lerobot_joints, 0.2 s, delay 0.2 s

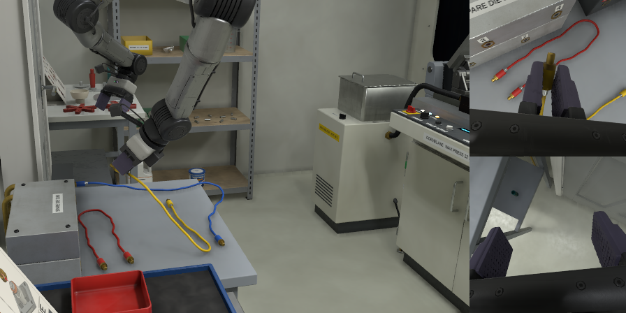R joints 61 -18 147 118 163 96 -171, 245 -277 195, 50 32 -81, 54 -84 0, 94. L joints 39 74 -112 111 -62 -25 -60, 281 350 216, 57 -41 -71, -58 -81 0, 14. Torso joints 742. Base. Camera 424 1609 666, -30 -90 -32, -95 30 3
{"right_j1.pos": 61.0, "right_j2.pos": -17.6, "right_j3.pos": 147.0, "right_j4.pos": 118.3, "right_j5.pos": 162.6, "right_j6.pos": 95.6, "right_j7.pos": -170.6, "right_grip.pos": 100, "left_j1.pos": 39.2, "left_j2.pos": 74.1, "left_j3.pos": -112.3, "left_j4.pos": 111.4, "left_j5.pos": -62.2, "left_j6.pos": -24.8, "left_j7.pos": -60.4, "left_grip.pos": 15, "t1.pos": 742.5, "forward.pos": 0.0, "left.pos": 0.0, "turn_left.pos": 0.0}

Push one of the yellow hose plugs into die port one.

{"right_j1.pos": 61.0, "right_j2.pos": -17.6, "right_j3.pos": 147.0, "right_j4.pos": 118.3, "right_j5.pos": 162.6, "right_j6.pos": 95.6, "right_j7.pos": -170.6, "right_grip.pos": 100, "left_j1.pos": 33.6, "left_j2.pos": 70.7, "left_j3.pos": -107.3, "left_j4.pos": 97.3, "left_j5.pos": -63.1, "left_j6.pos": -30.1, "left_j7.pos": -43.2, "left_grip.pos": 0, "t1.pos": 742.5, "forward.pos": 0.1, "left.pos": -0.2, "turn_left.pos": 0.0}
